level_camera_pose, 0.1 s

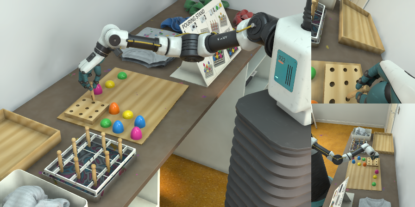R -251 913 1488, 0 100 0, -88 0 -48, 4, tips 16 36 124, 24 53 125, 6 56 125, -10 40 61, -21 40 55. Base. Camera 1025, 0 56 83, 100 0 0
R437728622500600500412500452004t500500500i500500500m500500500r500500500l500500500 B500500500

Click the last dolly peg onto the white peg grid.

R438722612501600499414501448000t501511497i498495498m499495497r500500498l500500498
